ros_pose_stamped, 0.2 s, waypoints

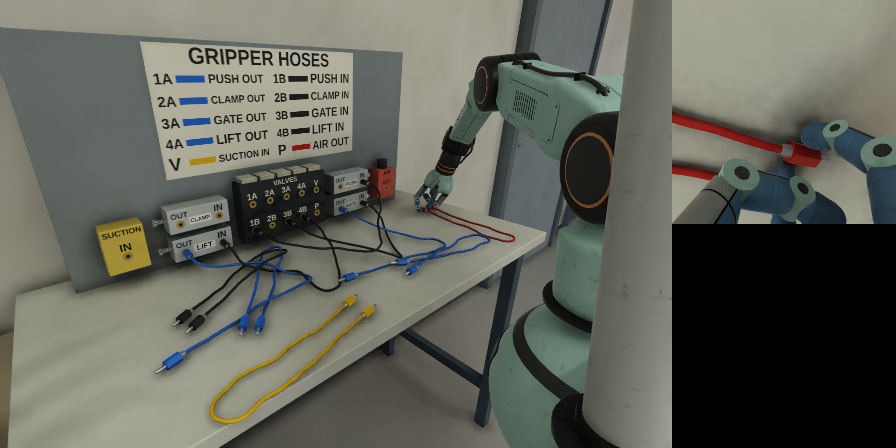R 568 -454 13, 34 -2 -94, 94 -8 34, 33, tips 0 28 102, 20 12 146, -20 11 147. Base. Camera -104 485 413, 72 -58 -37, -63 -78 -1
pose: {position: {x: 0.5683, y: -0.4539, z: 0.0127}, orientation: {x: 0.724, y: 0.668, z: 0.120, w: 0.126}}
gripper: {position: 0.0331}
thumb: {thumb_x: 0.0000, thumb_y: 0.0278, thumb_z: 0.1020}
index: {index_x: 0.0196, index_y: 0.0116, index_z: 0.1464}
middle: {middle_x: -0.0202, middle_y: 0.0110, middle_z: 0.1468}
base: {forward: 0.0000, left: 0.0000, turn_left: 0.000}

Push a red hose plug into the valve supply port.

pose: {position: {x: 0.5685, y: -0.4538, z: 0.0128}, orientation: {x: 0.724, y: 0.668, z: 0.120, w: 0.126}}
gripper: {position: 0.0264}
thumb: {thumb_x: 0.0000, thumb_y: 0.0279, thumb_z: 0.1017}
index: {index_x: 0.0136, index_y: 0.0076, index_z: 0.1474}
middle: {middle_x: -0.0128, middle_y: 0.0069, middle_z: 0.1468}
